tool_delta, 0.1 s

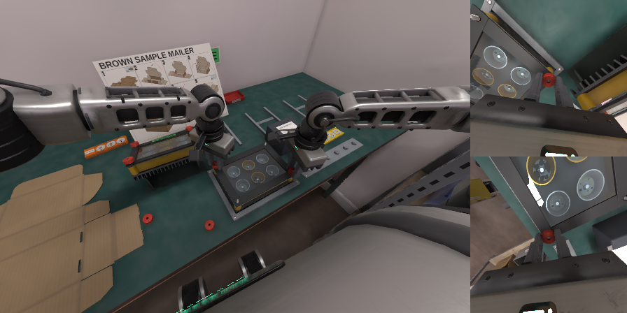R 176 391 275, 0 100 0, -24 0 97, 24. L -61 389 300, 0 100 0, -87 0 50, 25. Base. Head -23 50. Camera 459, 0 77 64, 100 0 0

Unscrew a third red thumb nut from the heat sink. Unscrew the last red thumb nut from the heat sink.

R500500499500500453490 L500500500500500453490 B500500500
